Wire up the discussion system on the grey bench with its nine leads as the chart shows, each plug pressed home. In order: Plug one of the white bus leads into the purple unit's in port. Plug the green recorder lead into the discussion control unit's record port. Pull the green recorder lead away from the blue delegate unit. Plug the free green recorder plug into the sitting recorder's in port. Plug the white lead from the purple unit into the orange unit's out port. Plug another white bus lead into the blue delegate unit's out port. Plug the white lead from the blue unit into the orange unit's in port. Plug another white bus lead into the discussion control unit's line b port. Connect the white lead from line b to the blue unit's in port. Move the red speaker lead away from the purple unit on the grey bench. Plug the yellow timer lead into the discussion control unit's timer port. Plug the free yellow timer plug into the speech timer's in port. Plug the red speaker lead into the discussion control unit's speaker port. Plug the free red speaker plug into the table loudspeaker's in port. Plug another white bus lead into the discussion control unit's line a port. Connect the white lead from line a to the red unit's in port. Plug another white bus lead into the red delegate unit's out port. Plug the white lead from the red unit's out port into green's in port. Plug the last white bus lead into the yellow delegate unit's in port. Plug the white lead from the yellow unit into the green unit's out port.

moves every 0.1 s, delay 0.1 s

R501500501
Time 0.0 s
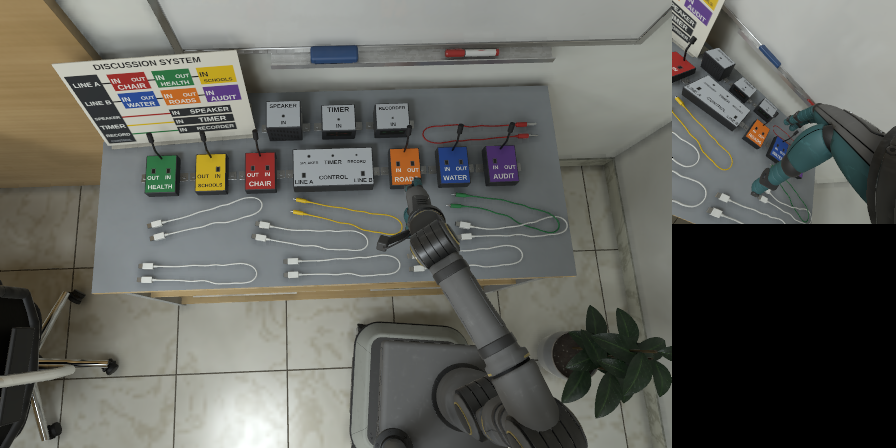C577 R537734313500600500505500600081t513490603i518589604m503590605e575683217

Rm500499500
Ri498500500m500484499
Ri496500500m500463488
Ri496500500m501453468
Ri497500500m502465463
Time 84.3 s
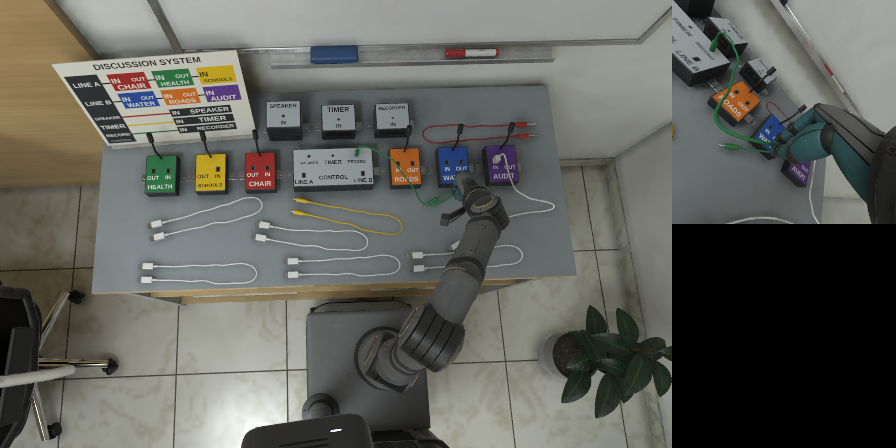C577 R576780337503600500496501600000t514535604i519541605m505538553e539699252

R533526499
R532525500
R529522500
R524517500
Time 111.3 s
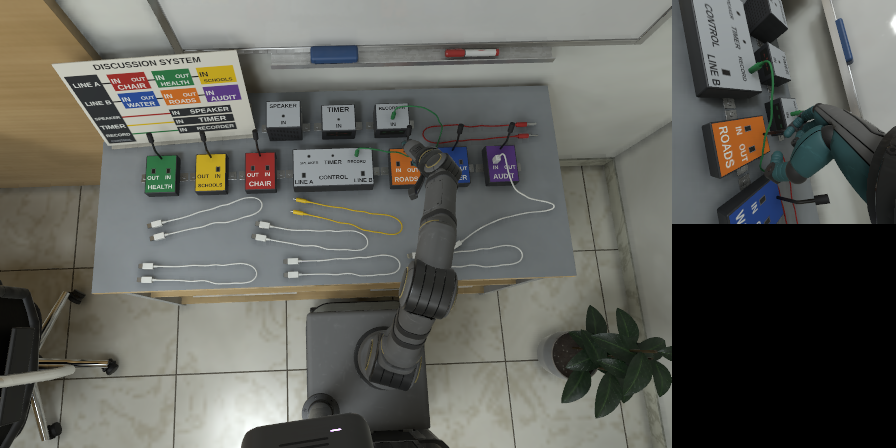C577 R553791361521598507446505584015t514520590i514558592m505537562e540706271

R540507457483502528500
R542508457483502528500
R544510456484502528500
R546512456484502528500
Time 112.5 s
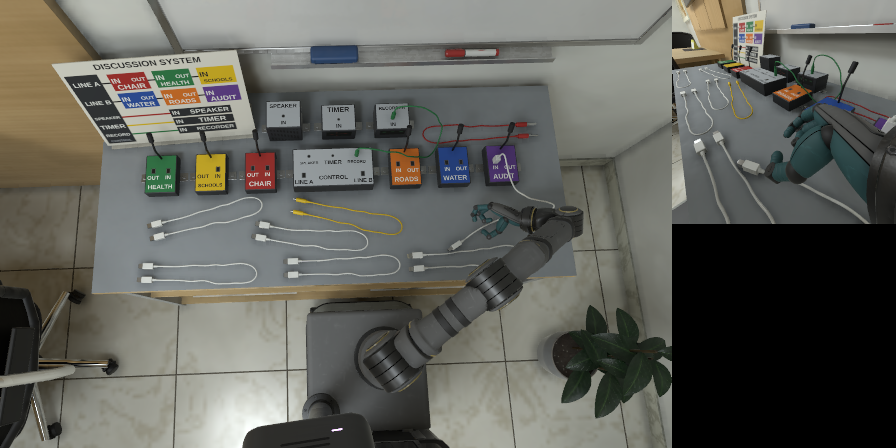C577 R594803320439569462447500585015t514520590i514558592m505537562e579738277

R503503498499500502500
hold
hold
hold
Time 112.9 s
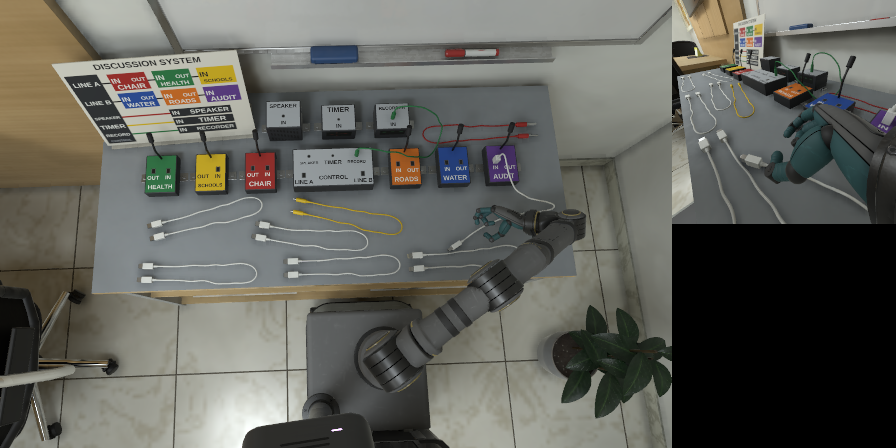C577 R595804319437567461447500585015t514520590i514558592m505537562e581743277

hold
Rt500498504i499504505
Rt500489511i498514512
Rt500478513i499524512
Rt499474509i500524506
Rt499480502i501513500
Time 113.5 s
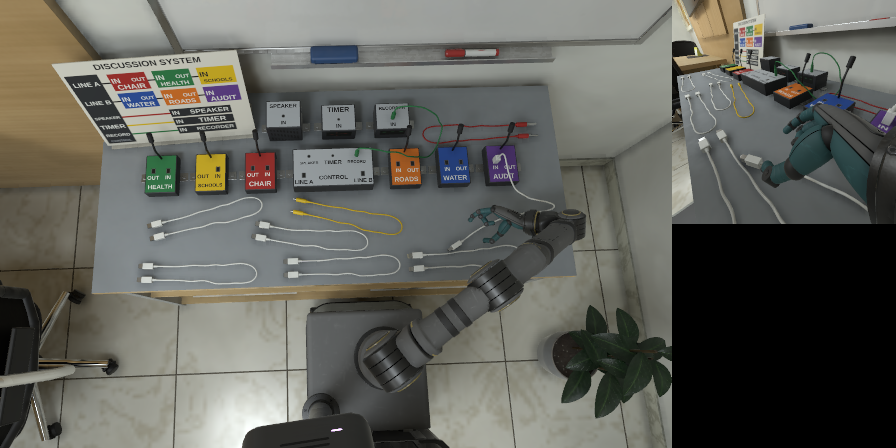C577 R595804319437567461447500585041t514505603i512579605m505537562e581743277

Rt499490499i501506499
Rt499496499
hold
hold
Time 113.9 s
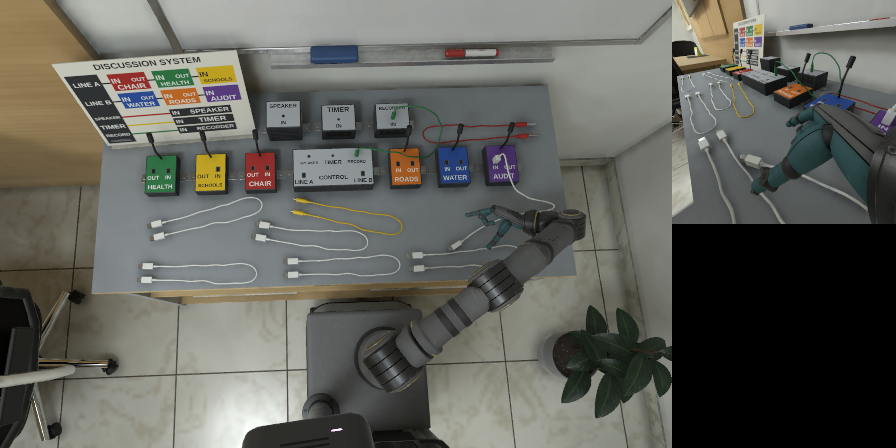C577 R595804319437567461447500585061t513490603i513589604m505537562e581743277

R501493501t500508501i500497501
R502489502t500514501i500492501
R503496503t500515501i500489501
R503509503t500512500i500488500
R501519501t500512500i500488500
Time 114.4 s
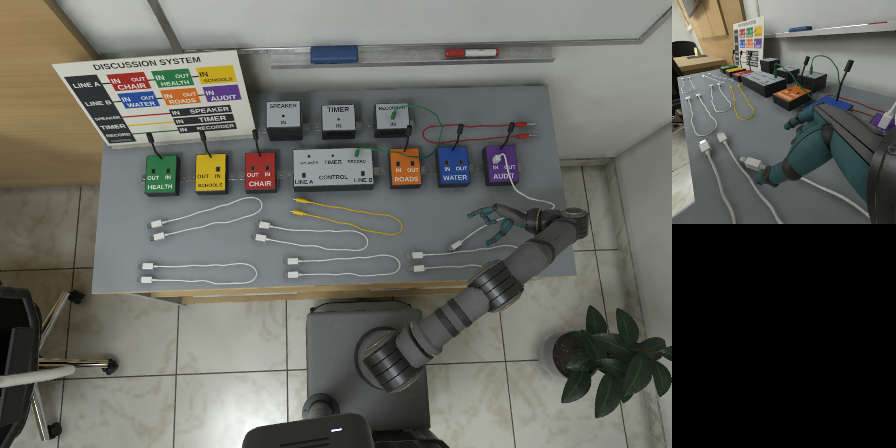C577 R595802320437567461447500585044t513502605i513581605m505537562e581742277

R498520499t500514500i500487500
R496516498t500512500i500487500
R497511499t500499500i500497500
Rt500508498i500490498m500500499
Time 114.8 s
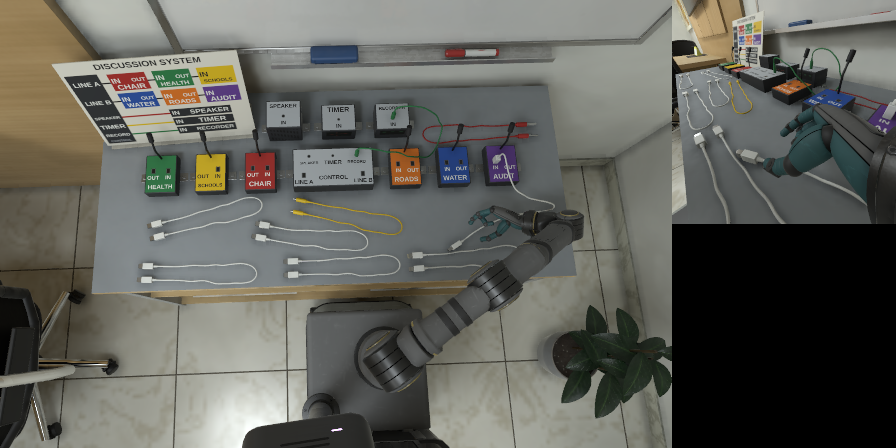C577 R595808320437567461447500585022t513517605i513565605m505537562e582746277

Rt500499500i500498500m500500501
Rt500503500i500496500
Rt501508499i501493499m500499500
Rt502522493i503479493m500500497
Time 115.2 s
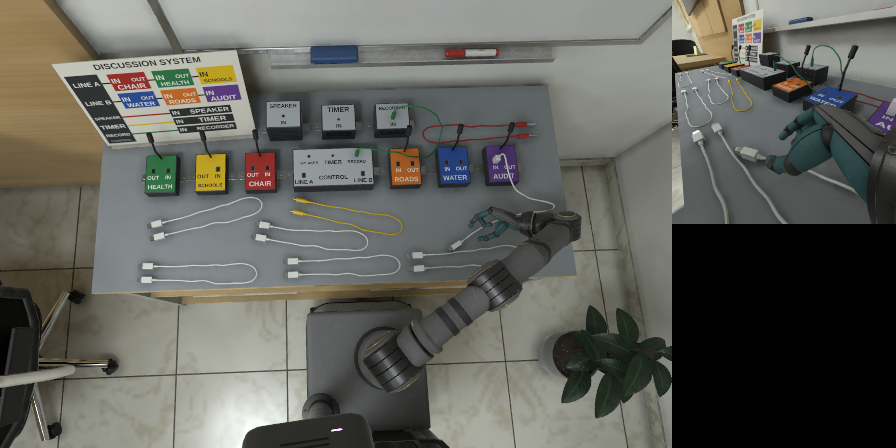C577 R595810320437567461447500585017t513519604i513560605m505537562e582747277

R499500499t500501500i499500500m499500500
R494504496t499492502i498508503m500500501
R488508493
R482514489500499499500t499494501
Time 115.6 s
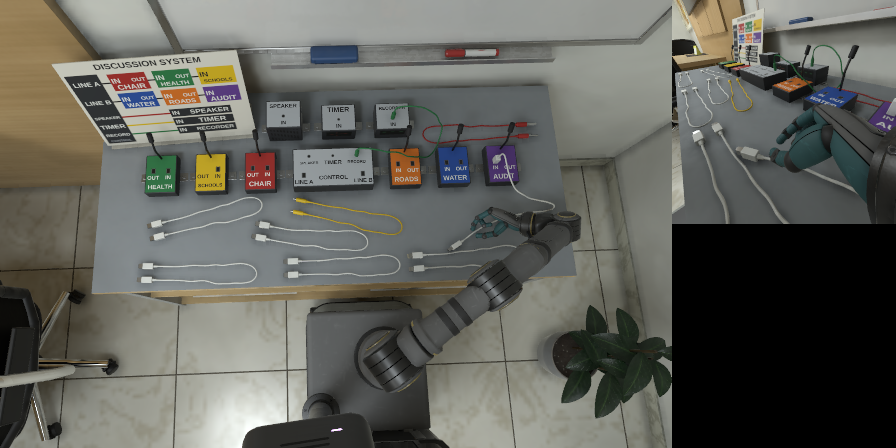C577 R595810319437567461447500585007t513526603i513554604m505536562e582746277

R479517487i500501500
R480517488
R485514491
R490510494
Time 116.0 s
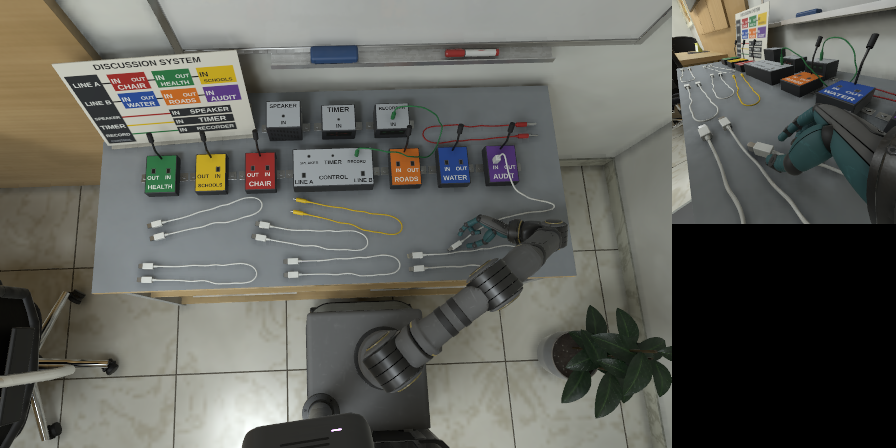C577 R588815315437567460447500585014t513520604i513558606m505536562e580741277

R495507496
hold
R499502500
hold
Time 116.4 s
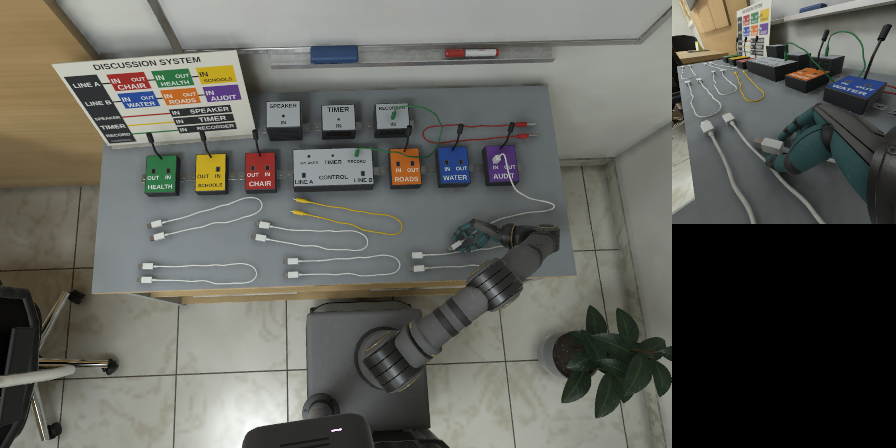C577 R586818313438567460447500585014t513521604i513558606m505536562e580740277

hold
Rt499504501i500494500
Rt499504500
Rt499505500i500494500
Rt499506500i501494500
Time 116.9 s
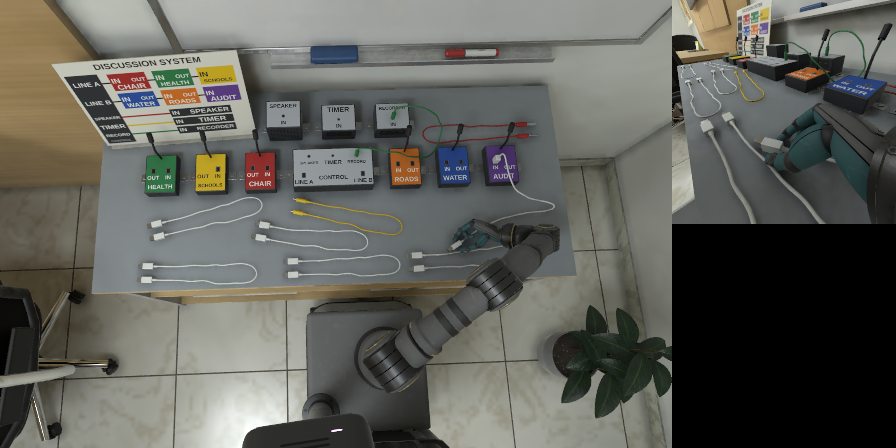C577 R586818313438567460446501584011t514522605i513553606m505536562e580740277

Ri501494500
Rt499507500i501493500
Rt498508499i500493499
Rt498505499i500497499
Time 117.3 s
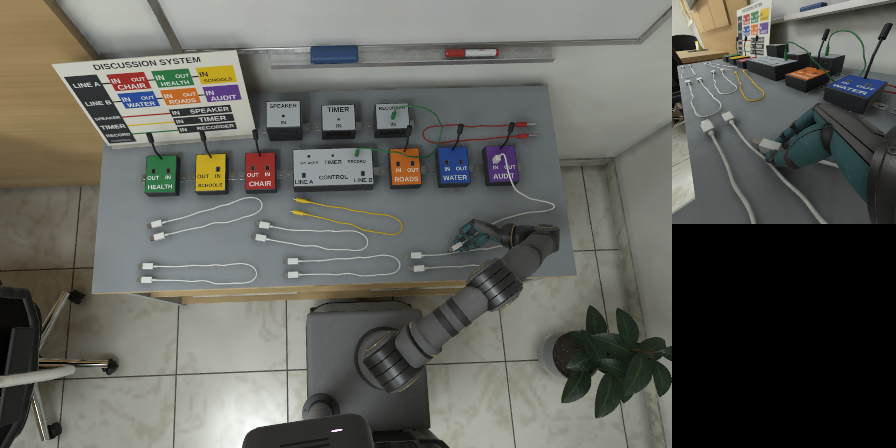C577 R586818313438567460447501584005t515524606i514548606m505536562e580740277

Rt498511497i501491497m500500499
Rt499516495i502487495m500500497
Rt500518494i503485494
Rm500500497
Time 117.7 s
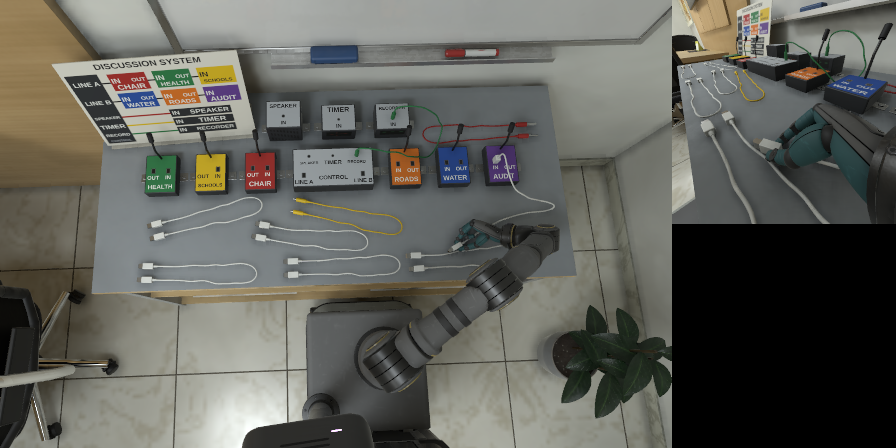C577 R586818313438567460447501584003t515526605i513546606m505536560e580740277

Rt499517495m500500497
hold
Ri500485494m500500497
hold
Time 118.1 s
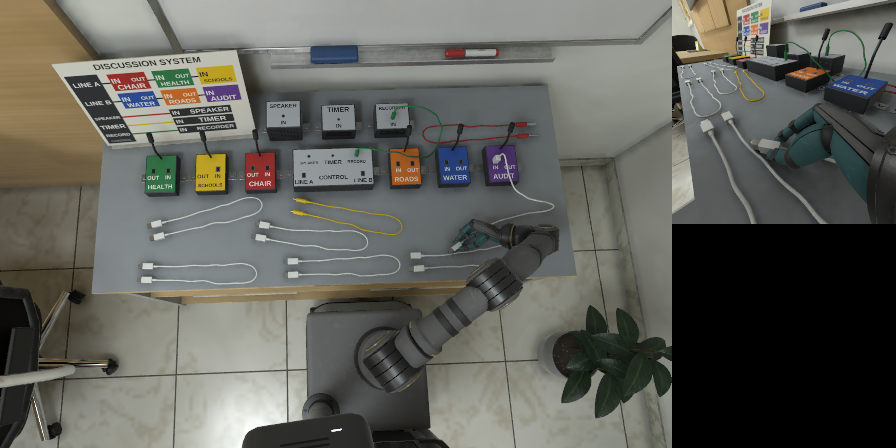C577 R585818313438567460447500585003t514526605i517546606m505536557e580740277

hold
Rm500500498
R499495502
R497485504499500499500
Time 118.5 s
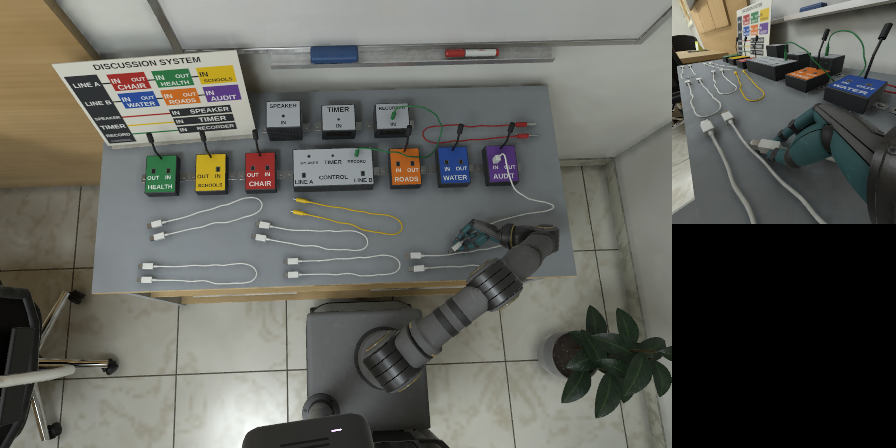C577 R585818313438567460447500585002t514527605i517547606m505536555e580740277

R495478508495499495500m500501499
R493478510489498488500
R491482513484497481500t505515495i499484494m500501499
R491484514481497476500e464474517
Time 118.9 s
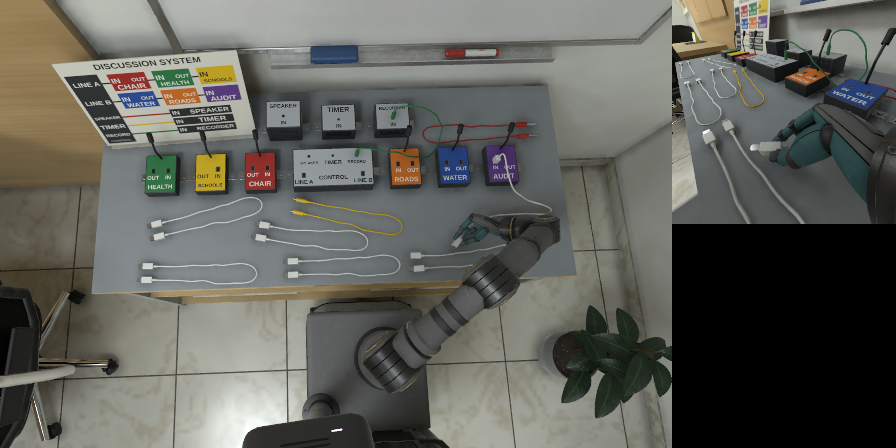C577 R584812316444569454446511583002t511528605i517547606m505537553e576735278

R490485515482497474500
R489486516484496473500
R488488517487495472500
R487488518489494471500
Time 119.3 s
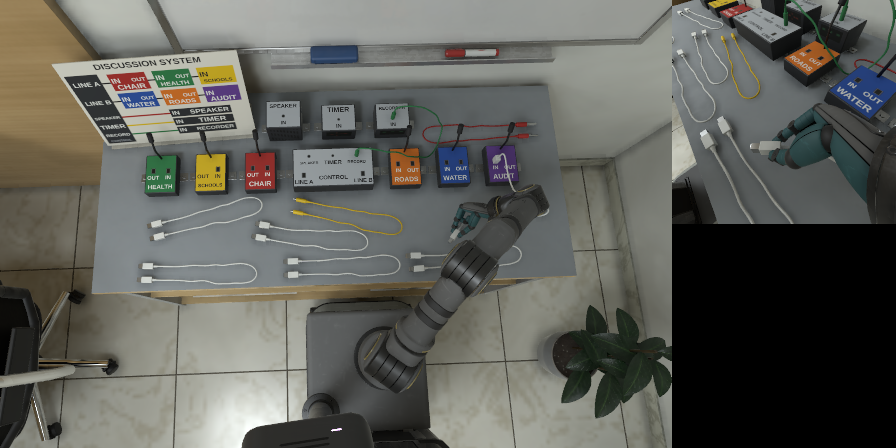C577 R581807320468571438452544576002t512528605i517547607m505538553e564726283

R487488518492493470500
R486489518495491470500
R486489518499490470500
R486490518502489471500
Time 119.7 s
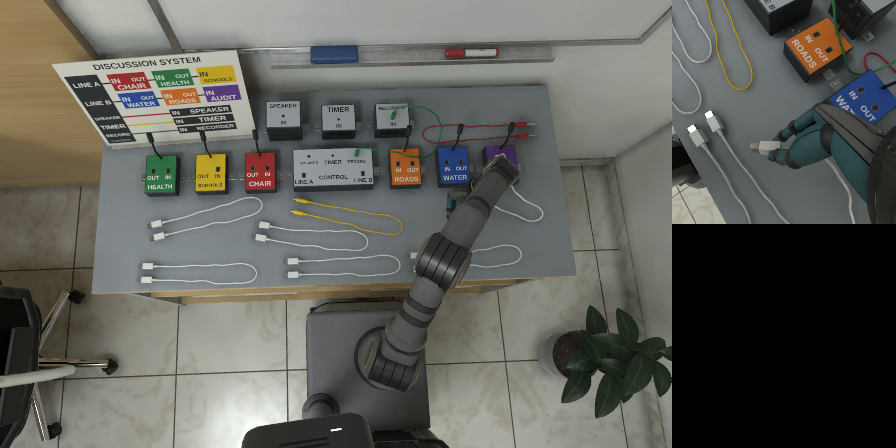C577 R578804326500571430466566567002t512528605i517547607m505538553e550720285

R486490518506488472500t505515495i499483493
R485491518509487473500
R485492518512485475500
R485492517514484477500
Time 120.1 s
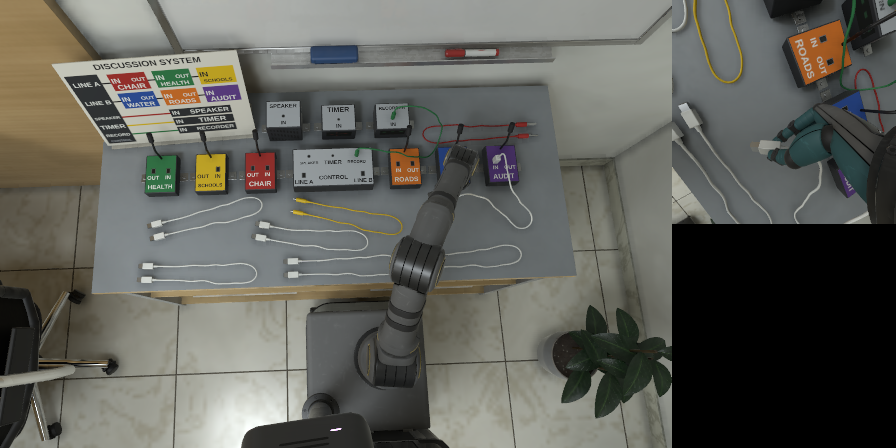C577 R574800333534571438479570568003t514527605i517547607m505538553e537714283

R486493516516482479500
R486493516518481482500
R487494516520480485500
R488494516521479489500
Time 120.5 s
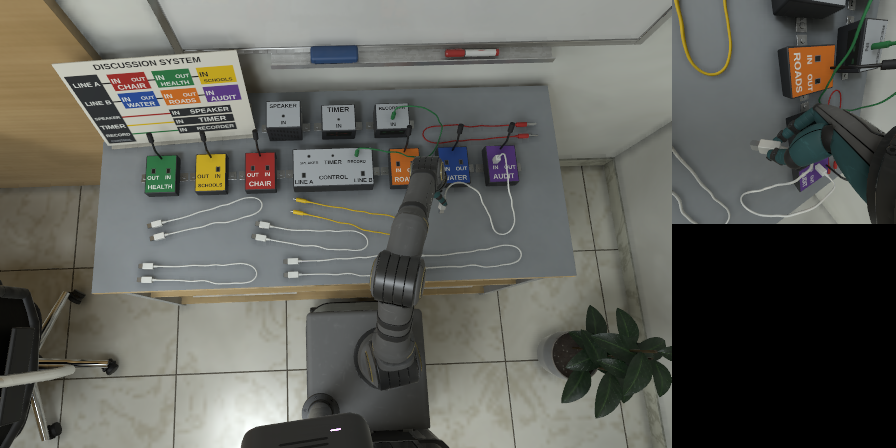C577 R570798339562569462480560577003t514527605i517547607m505538553e527709276

R488495515521478492500
R489495515520477494500
R489496514520476496500
R489497514519475499500
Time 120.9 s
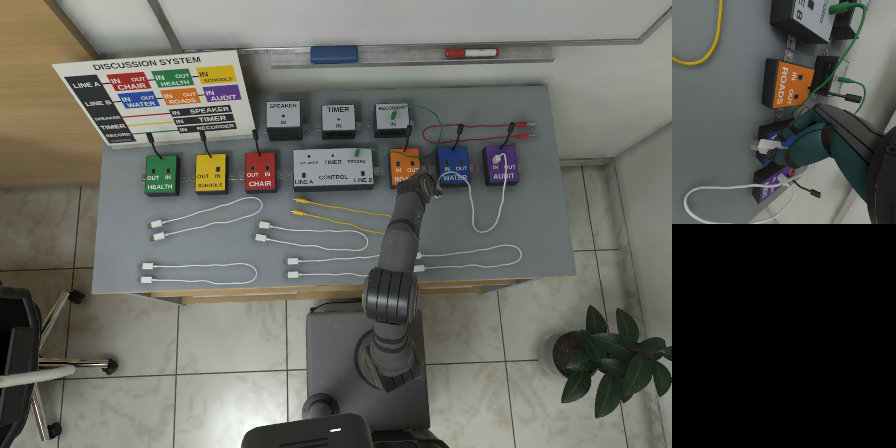C577 R566796346574567498464543583003t515527605i517547607m505538553e524704268

R490498514518474501500
R491498515517473503500
R493498516515472505500
R493498516513472507500
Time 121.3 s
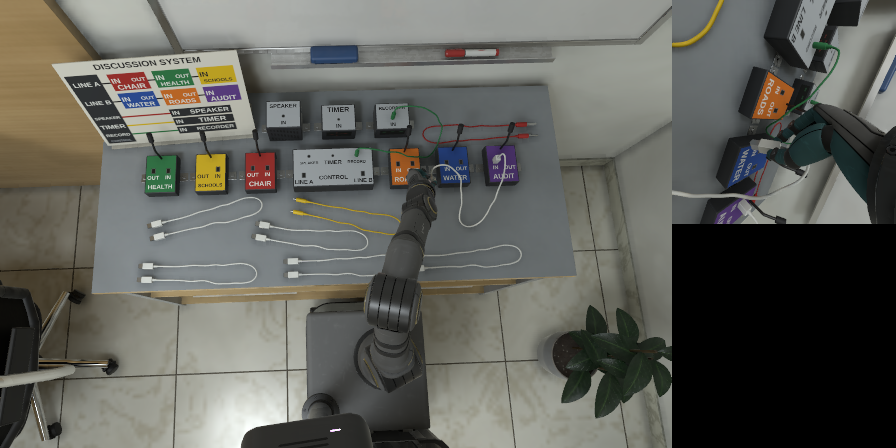C577 R562795352568565535438525575003t515527605i517547607m505538553e524703265

R493499516510471508500
R492500516508470509500
R493501516505470510500
R494502516502470510500
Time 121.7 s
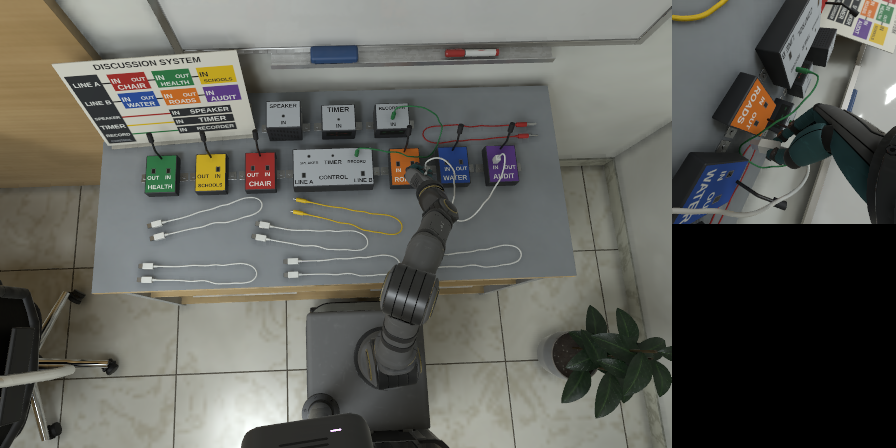C577 R558795358545564563414510551003t515527605i517547607m505538553e531704269

R495504516499470510500
R496506517497470510500
R496509515495473509500
R497511512495478507500
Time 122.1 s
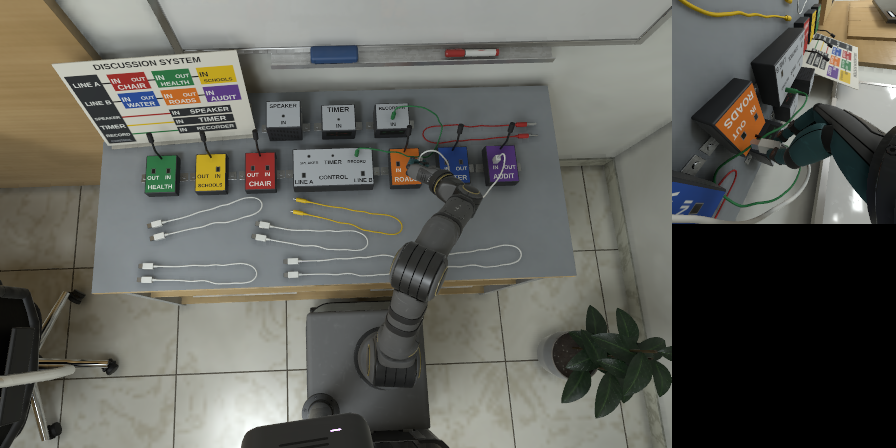C577 R555796364512568572401499517003t515527605i517547607m505538553e537711279

R497511508496486504500
R498510506498493502500
R499508503
hold
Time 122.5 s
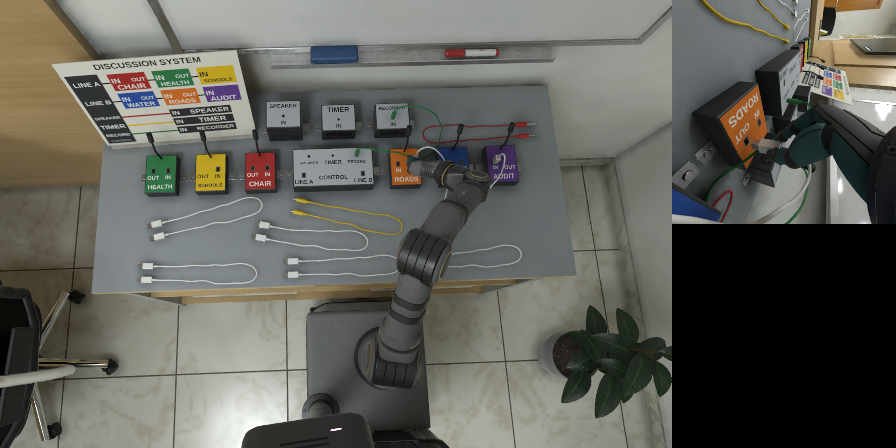C577 R554800367497572569400495501003t515527605i517547607m505538553e541720287

hold
Rt501516495
hold
hold
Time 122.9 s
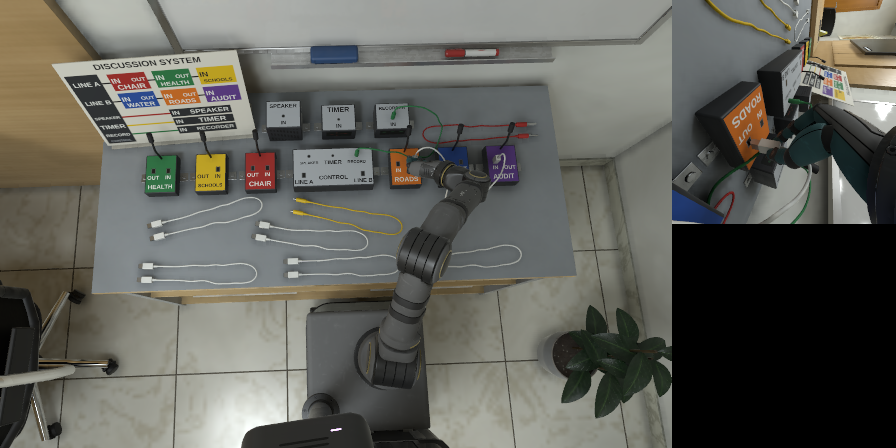C577 R554801367497572569400495501003t515527605i517547607m505538553e541720288

R501500500501498502500
R502501499502497504500
R503501499502496505500
R503502499502496506500
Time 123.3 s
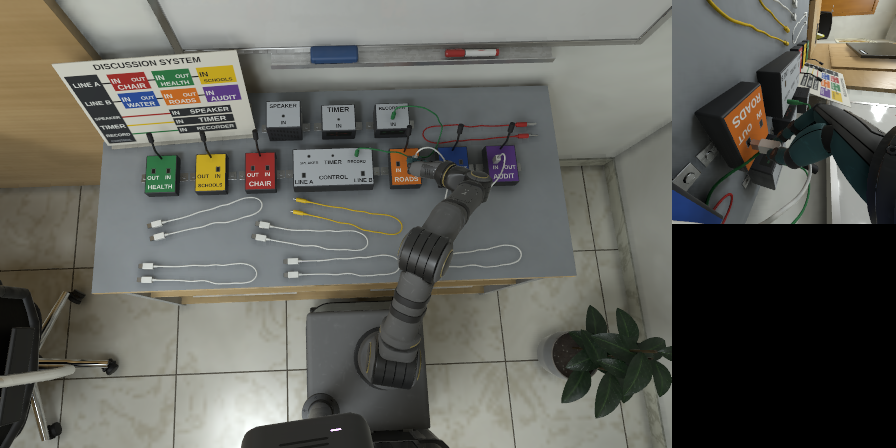C577 R554801367493571570400492498003t515527605i517547607m505538553e542721288

R502502500
R501503500
R499502501
hold
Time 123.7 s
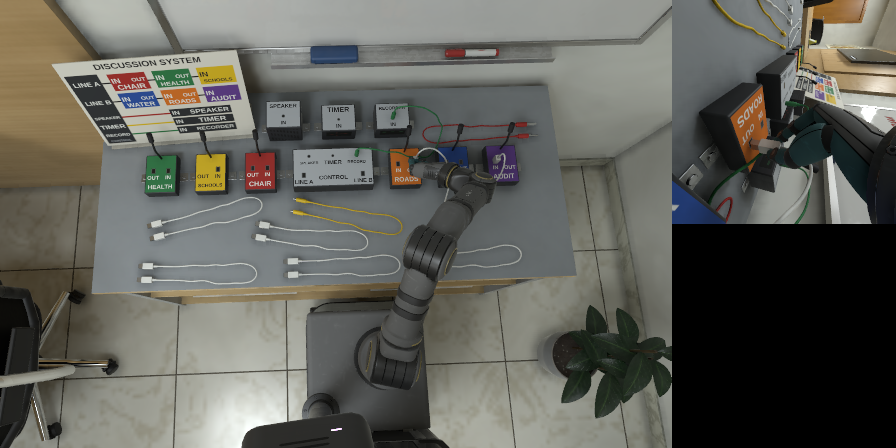C577 R554802367488570571401488495003t515527605i517547607m505538553e545724290

R499501502
hold
R499502501
R500503500
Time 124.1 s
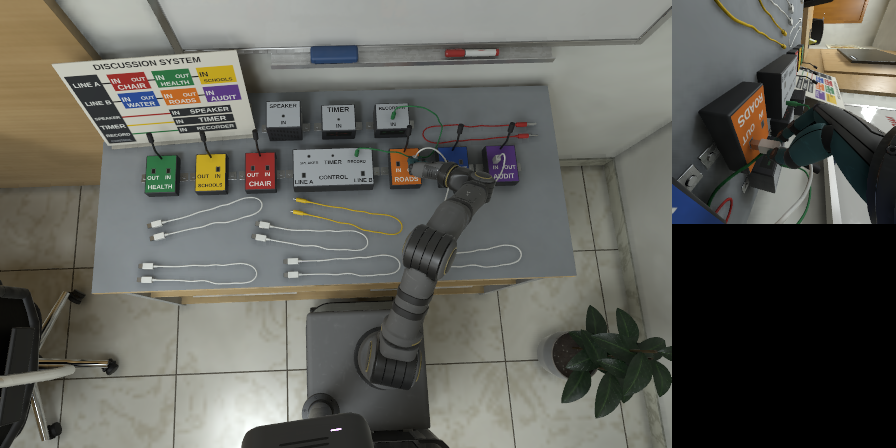C577 R554803367488570571401488495003t515527605i517547607m505538553e545724290

R500503500
hold
hold
R500500500
R500498499
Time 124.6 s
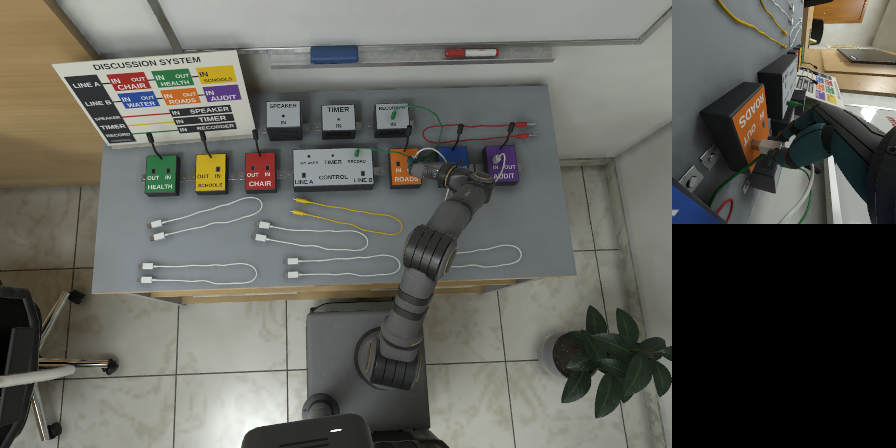C577 R554803367488569571401488495003t514527605i517547607m505538553e545724290

R500499498
R500500498
R500501499
R500502500
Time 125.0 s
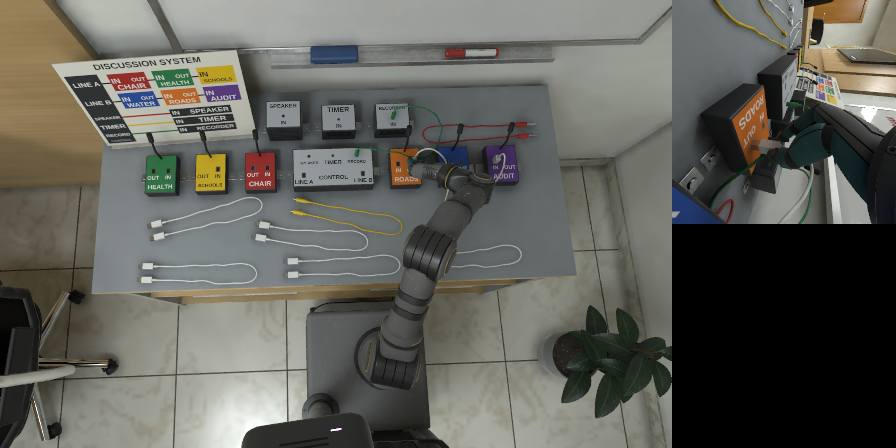C577 R554803366488570571401488495003t514527605i517547607m505538553e545724290

hold
hold
hold
R501502501
R502504501500501500500t501516495i499482492
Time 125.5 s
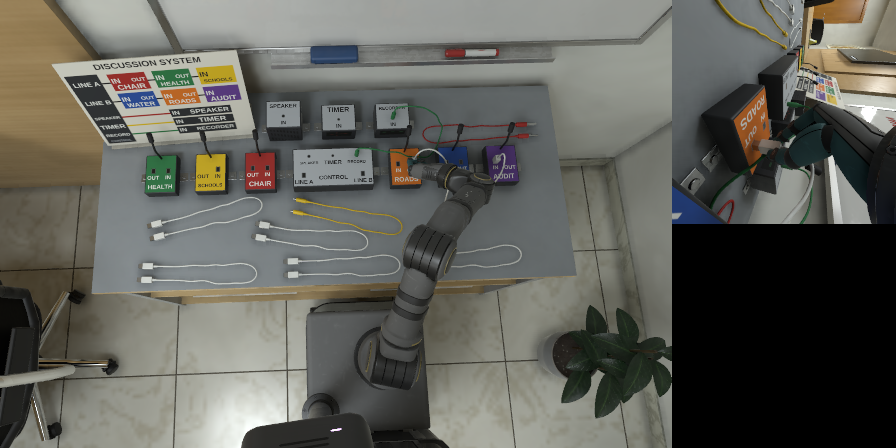C577 R554803367488569571401488495003t514527605i517547607m505538553e545724290

R502506501
R503508501499502500500
hold
Rt504515495i497482492
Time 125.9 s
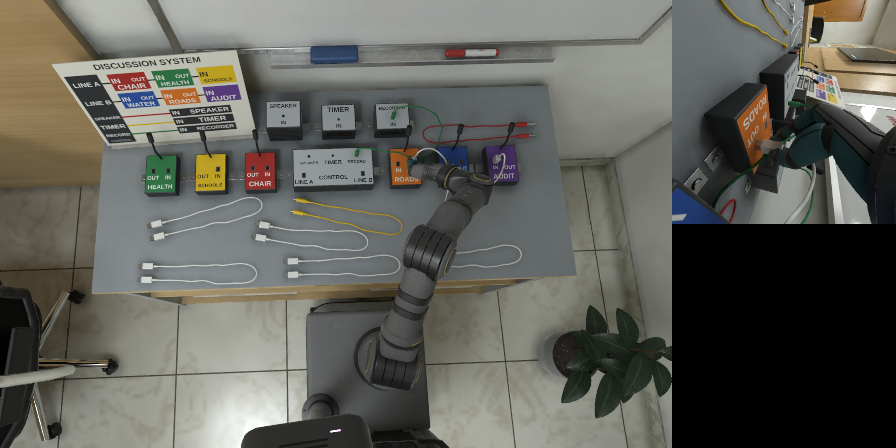C577 R554804367489569571401487497002t512528605i520546607m505538553e545725291

hold
Rt506514496
hold
Rt507516495i503483493
